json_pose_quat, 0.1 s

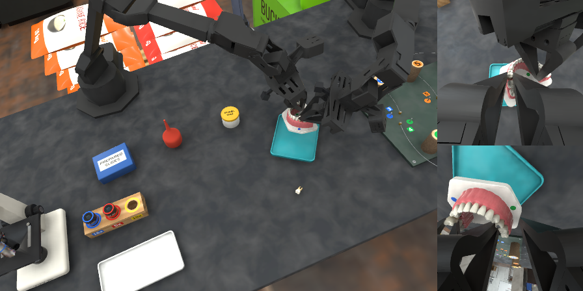R 371 54 83, 13 45 -88, -97 -11 -20, 26. L 432 43 107, -31 -56 -77, -84 54 -5, 8. Camera 824 -175 663, -56 1 -83, 22 97 -13
{"right": {"position": [0.371, 0.054, 0.083], "rotation": [0.221, -0.737, 0.631, 0.099], "gripper": 0.026}, "left": {"position": [0.432, 0.043, 0.107], "rotation": [0.288, 0.444, -0.828, 0.184], "gripper": 0.008}}

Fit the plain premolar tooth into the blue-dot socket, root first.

{"right": {"gripper": 0.016}, "left": {"position": [0.432, 0.043, 0.106], "rotation": [0.289, 0.444, -0.828, 0.185], "gripper": 0.003}}
